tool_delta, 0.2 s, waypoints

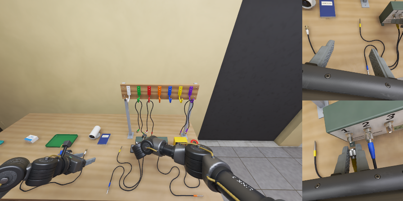R -87 713 497, -13 80 59, 99 17 -1, 14. L -348 578 351, 23 71 67, 95 0 -33, 75. Base. Head 0 31. Camera 787, 0 52 85, 100 0 0

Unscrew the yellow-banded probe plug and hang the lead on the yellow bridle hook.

R499492455506500490486 L500501500 B500500500 E499501
